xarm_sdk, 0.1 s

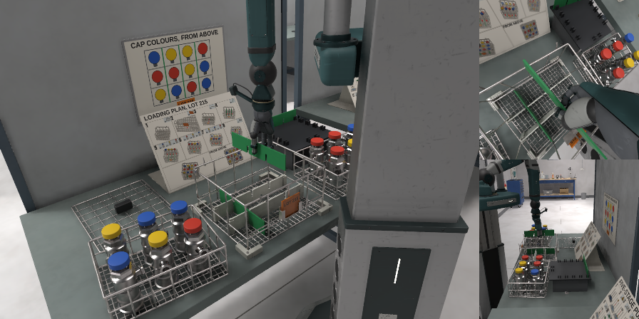R 96 374 973, -49 36 -79, 66 -45 -61, 0, tips 20 61 114, 23 71 97, 5 73 103. Base. Camera -835 268 1443, 87 14 -46, 13 -99 -6
arm.set_servo_cartesian([95.8, 373.6, 973.1, -142.6, -0.8, 55.1])
arm.set_gripper_position(0)
arm.move_thumb(19.9, 61.3, 114.2)
arm.move_index(23.0, 71.1, 96.7)
arm.move_middle(4.7, 72.7, 102.8)
base.move(0.0, 0.0, 0.0)

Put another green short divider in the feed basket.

arm.set_servo_cartesian([95.9, 373.9, 970.9, -142.6, -0.8, 54.6])
arm.move_thumb(22.6, 72.2, 106.0)
arm.move_index(22.9, 69.1, 97.3)
arm.move_middle(4.7, 71.5, 103.3)
base.move(0.1, 0.0, 0.0)
